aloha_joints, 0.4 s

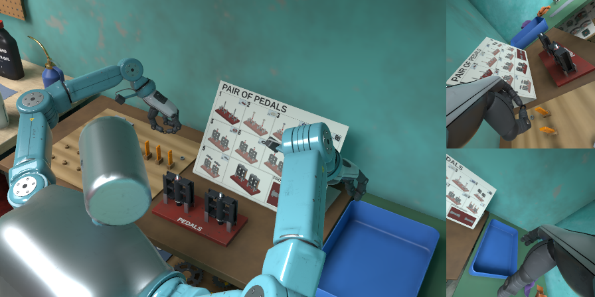R joints 26 134 26 106 120 -80 44, 422 -340 361, 0 0 -100, 97 -26 0, 96, tips 15 -12 123, 21 106 124, 4 106 125. L joints 121 58 -98 79 122 -71 -45, 586 312 132, 0 1 -100, -46 89 1, 3, tips 18 -33 107, 18 -58 108, 7 -44 67. Torso joints 188. Base. Camera -293 -671 1067, 61 52 -60, 66 -75 1
[2.107, 1.010, -1.702, 1.371, 2.133, -1.242, -0.781, 0.03, 0.018, -0.033, 0.107, 0.018, -0.058, 0.108, 0.007, -0.044, 0.067, 0.453, 2.344, 0.450, 1.854, 2.092, -1.392, 0.774, 1.00, 0.015, -0.012, 0.123, 0.021, 0.106, 0.124, 0.004, 0.106, 0.125, 0.188, 0.000, 0.000, 0.000]

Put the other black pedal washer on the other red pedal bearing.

[2.212, 1.029, -1.732, 1.786, 1.952, -1.076, -0.233, 0.00, 0.018, -0.036, 0.105, 0.019, -0.053, 0.106, 0.007, -0.044, 0.065, 0.453, 2.344, 0.450, 1.855, 2.091, -1.391, 0.774, 1.00, 0.015, -0.012, 0.123, 0.021, 0.106, 0.124, 0.004, 0.106, 0.125, 0.188, 0.000, 0.000, 0.000]
